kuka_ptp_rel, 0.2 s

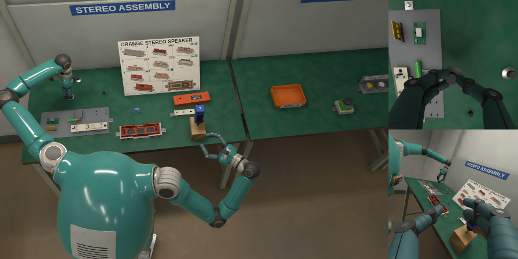R joints 14 41 75 122 137 -93 31, 291 -374 245, 48 87 -7, 80 -41 43, 35, tips 0 -26 145, 12 25 146, -12 25 146. L joints 121 84 -87 95 -79 93 49, 531 357 100, -6 11 -99, 97 22 -3, 11, tips 0 13 145, 12 -15 146, -12 -14 146. Torso joints 345. Base. Camera -468 -360 1591, 51 3 -86, 14 -99 5

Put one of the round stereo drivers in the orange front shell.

R: GRIP(35.0)
L: PTP_REL {A1 0.56, A2 -2.05, A3 0.91, A4 4.31, A5 1.75, A6 0.29, A7 14.28}
L: GRIP(0.0)
